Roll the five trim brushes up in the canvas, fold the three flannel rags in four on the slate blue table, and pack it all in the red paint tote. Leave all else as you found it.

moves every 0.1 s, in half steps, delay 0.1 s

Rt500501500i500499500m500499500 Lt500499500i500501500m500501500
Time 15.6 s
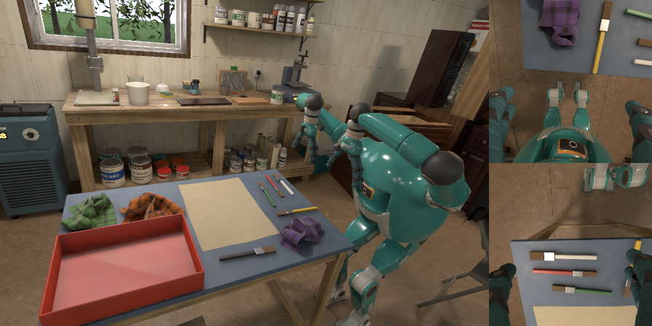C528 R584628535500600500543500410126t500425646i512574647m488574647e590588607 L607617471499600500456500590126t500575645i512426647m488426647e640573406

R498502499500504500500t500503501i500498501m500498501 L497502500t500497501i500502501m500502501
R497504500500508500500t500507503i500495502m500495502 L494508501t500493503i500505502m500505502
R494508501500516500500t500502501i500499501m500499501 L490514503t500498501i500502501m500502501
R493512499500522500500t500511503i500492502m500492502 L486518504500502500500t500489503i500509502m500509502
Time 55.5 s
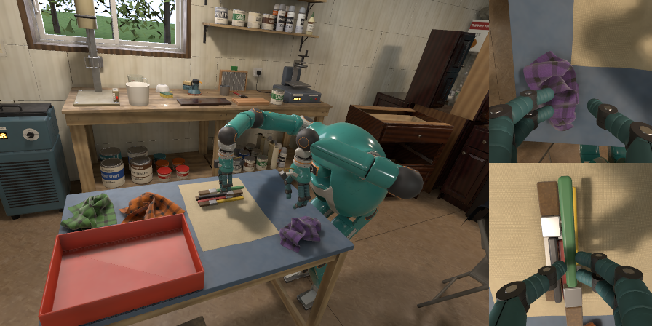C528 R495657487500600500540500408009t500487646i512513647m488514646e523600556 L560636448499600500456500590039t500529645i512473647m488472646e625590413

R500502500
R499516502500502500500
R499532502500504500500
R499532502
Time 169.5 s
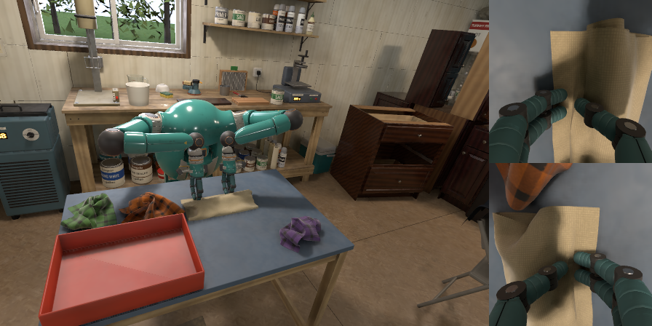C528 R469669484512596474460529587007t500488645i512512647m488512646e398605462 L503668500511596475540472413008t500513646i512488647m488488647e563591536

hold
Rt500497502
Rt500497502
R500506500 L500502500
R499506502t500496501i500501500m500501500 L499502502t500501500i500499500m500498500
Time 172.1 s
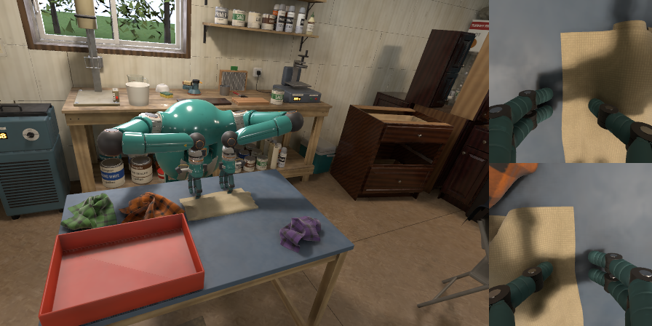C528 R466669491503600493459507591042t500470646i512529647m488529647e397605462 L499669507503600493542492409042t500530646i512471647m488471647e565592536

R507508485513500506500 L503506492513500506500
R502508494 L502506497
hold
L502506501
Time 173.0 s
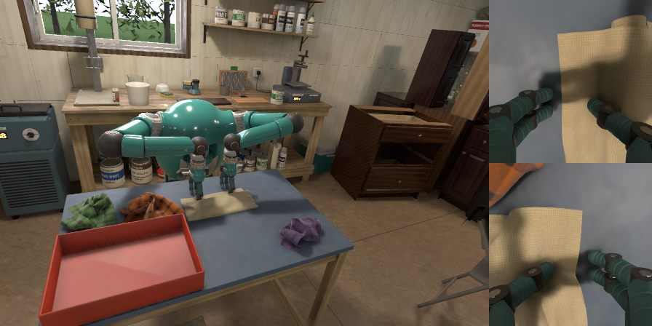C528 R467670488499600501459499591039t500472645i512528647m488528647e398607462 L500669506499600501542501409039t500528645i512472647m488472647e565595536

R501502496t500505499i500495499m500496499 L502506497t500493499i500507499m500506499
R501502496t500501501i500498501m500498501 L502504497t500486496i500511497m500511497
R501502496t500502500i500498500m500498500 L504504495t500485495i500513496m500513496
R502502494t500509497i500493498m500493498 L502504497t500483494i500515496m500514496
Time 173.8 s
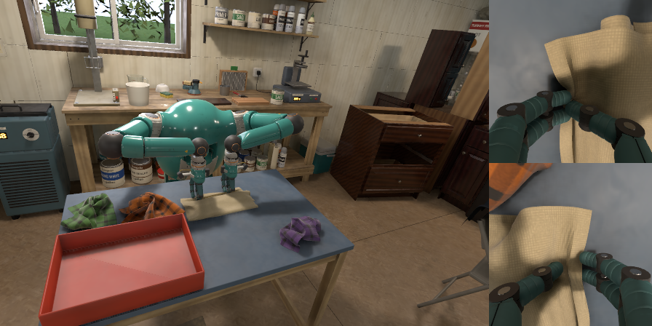C528 R468670486499600501459498591018t500483644i512518646m488519646e398607462 L501670504499600501542501409000t500503638i512493642m488494641e566595536

R502502494t500503501i500495500m500496500 L504500495t500493498i500509498m500506500
Rt500503501i500495500m500496500 L501500496t500492497i500510497m500506499
R502502497t500503501i500495500m500496500 L502500494t500491496m500507498
R502502494t500504500i500495500m500496500 L502500494t500490495i500511496m500508497
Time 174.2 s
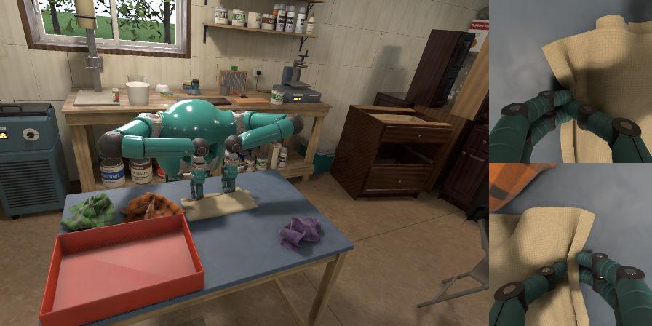C528 R469670485499600501459499591008t500488645i512513647m488514646e398607462 L501670503499600501542501409000t500502640i512494643m488496642e565596536

R502504494t500504500i500495500m500496500 L504500495t500490495m500509497
Rt500504500i500495500m500496500 Lt500489495
Rt500503501i500495500m500495500 Li500512495m500509496
Rt500503501i500495500m500495500 L500502500t500488494
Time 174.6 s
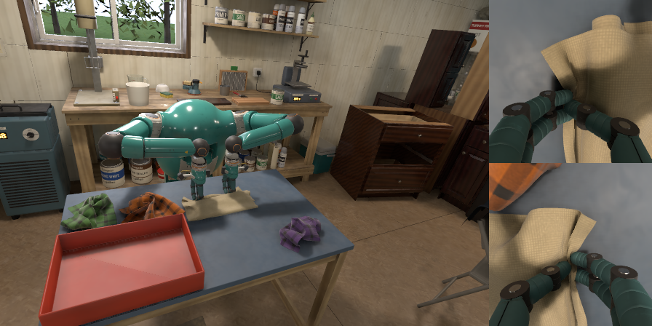C528 R469670484499600501459499591000t500493645i512507647m488509647e398607462 L502670502499600501542501409000t500502641i512494644m488497643e566596536

Rt500504501i500495500m500495500 Li500513494m500510495
Rt500503500i500494500m500495500
Rt500500499m500494499 Lt500488493
Rt500500499m500492499
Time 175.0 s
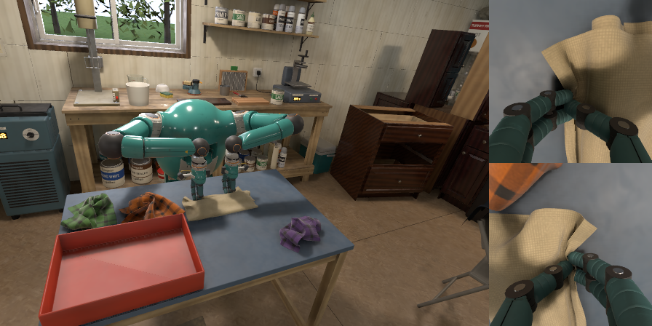C528 R469670484500600501459499591000t500493646i512504648m488507648e398607462 L502670502499600501542501409000t500501641i512494644m488497643e566596536

Rt500511495i500491495m500492496
Rt500520490i500486492m500486492
Rt500527485i500481489m500482489
hold
R499504502
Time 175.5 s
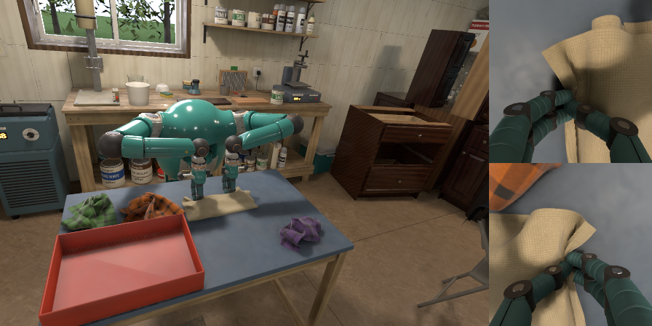C528 R469670484500600501458499591000t500494645i512503647m488505647e398607462 L502670502499600501542501409000t500501641i512494644m488497643e566596536

Rt500524486
hold
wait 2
R499500502 L500498500
R499496502 L500494500
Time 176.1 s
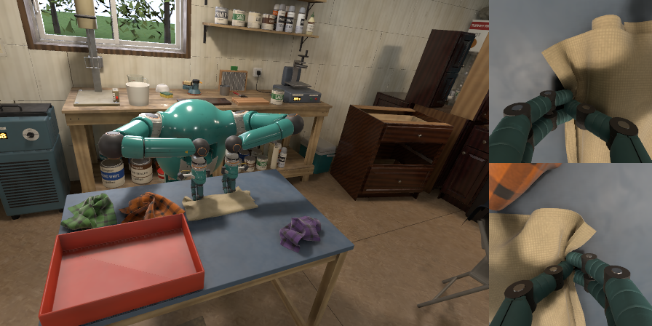C528 R469670484500600501458499591000t500494645i512503647m488505647e398607462 L502670502499600501542501409000t500501641i512494644m488497643e566596536

R500490500 L501490498
R500486500 L500486500
R500484500 L500484500
R500484500 L500484500e499488504
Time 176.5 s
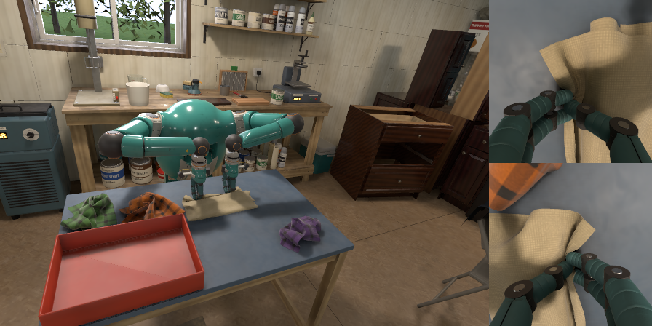C528 R469668484499600502458498591000t500495645i512503647m488505647e398607462 L502668502499600501542501409000t500501641i512494644m488497643e566595536

R500484500 L500484500e496482505
R500484500 L500484500e498488503
R500482500 L500484500
R500484500 L501484498
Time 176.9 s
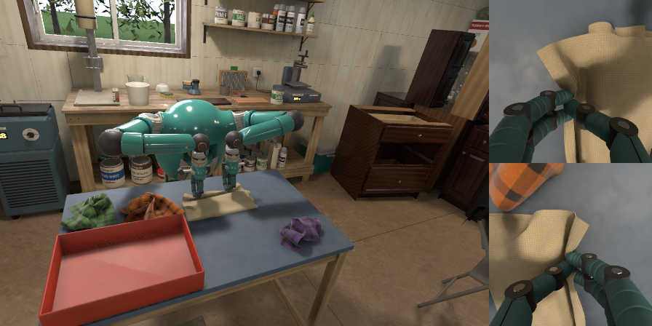C528 R469665484499600501458498591000t500495645i512503647m488505647e398604463 L502664502499600501541501409000t500501641i512494644m488497643e565592537

R500488500 L501486498
R498490499 L500490500
hold
hold
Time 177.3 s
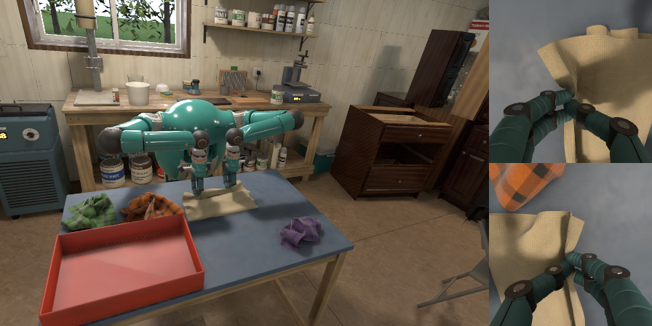C528 R469662484499600501458498591000t500495645i512503647m488505647e398604463 L502661502499600501542501409000t500501641i512494644m488497643e565591538

hold
hold
hold
R500502500
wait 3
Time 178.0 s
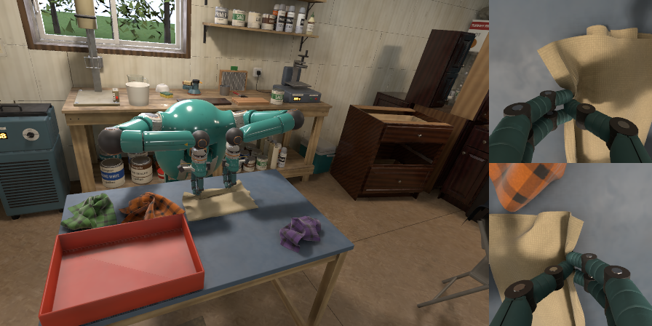C528 R469662484499600501458498591000t500495645i512503647m488505647e398604463 L502661502499600501542501409000t500501641i512494644m488497643e565591538

R501492498 L501490498
R502482497e500484503 L504480495
R503470492498500499500 L505470491
R506464489 L507462488498500499500
R507460485498500499500 L508458486
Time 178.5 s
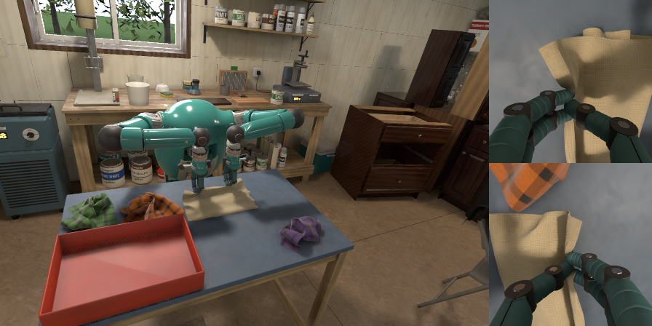C528 R469659483500600501458499591000t500495645i512503647m488505647e398601463 L502658501499600501542501409000t500501641i512494644m488497643e565589538

R508462483497500500500 L508458483497500498500
R509462482496500499500 L509462482
R509464479 L509464479498500499500
R510468477498500499500 L511464476498500499500
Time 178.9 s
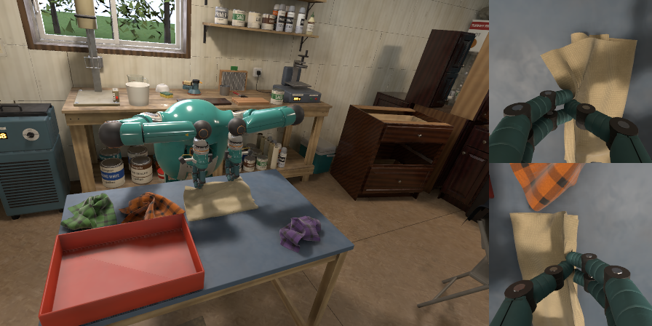C528 R471650480500600499458501591000t500495645i512503647m488505647e399597464 L504649498500600499542499409000t500501641i512494644m488497643e565586540

R511470476498500499500 L513466474498500499500
R511470473 L514470470498500499500
R512472472497500500500 L515472468497500498500
R514476470496500499500e509484505 L515476468
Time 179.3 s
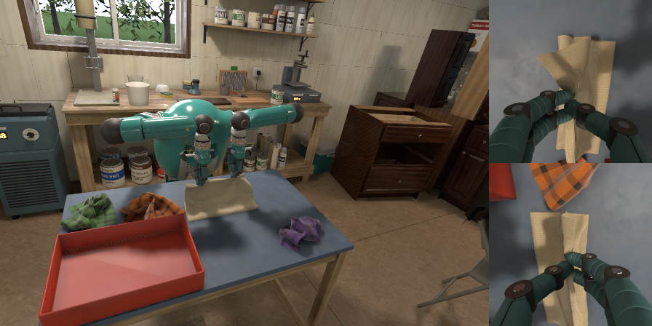C528 R474643474501600498459502591000t500495645i512503647m488505647e400595464 L507641492501600498542498409000t500501641i512494644m488497643e563584539

R515478468 L516478467e490490497
R514480466498500499500 L516480464497500500500
R514484466498500499500 L517482462496500499500
R514488466497500498500 L517488462
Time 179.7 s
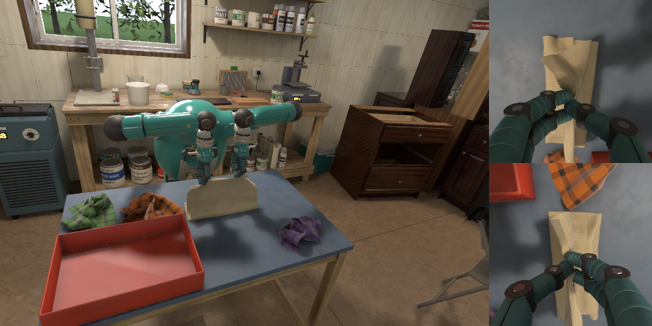C528 R477638467502600496459504591000t500495645i512503647m488505647e403593465 L510636484501600496542496409000t500501641i512494644m488497643e561582539

R516488464 L518488461498500499500
R517492462497500500500 L518492461
R517494462497500500500 L518496461497500498500
R517498462 L518500461
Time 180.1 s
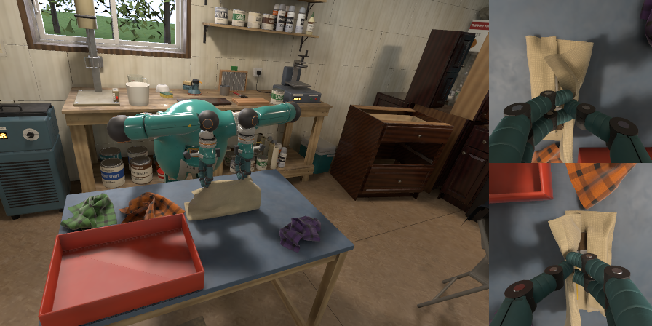C528 R480636460502600495459506591000t500495645i512503647m488505647e406593465 L514633476502600495542495409000t500501641i512494644m488497643e559583536

R515500461497500498500 L517500460
R515504461 L517504460498500499500
R516506464 L518508461496500499500
R514506470497500500500 L515508468
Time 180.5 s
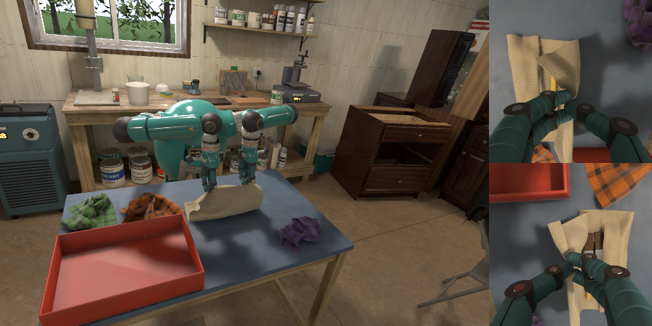C528 R485636450503600493459508591000t500495645i512503647m488505647e411594465 L518634466503600493541493409000t500501641i512494644m488497643e556585532

R509504479e510494503 L512504479
R504500488e503494502 L506502489
R502498497498500499500
L500500500
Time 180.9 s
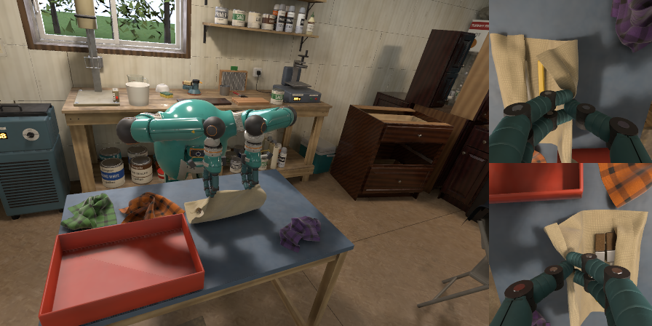C528 R486637446503600492458508591000t500495645i512503647m488505647e413594466 L521634462503600492541492409000t500501641i512494644m488497643e555586530

hold
hold
hold
hold
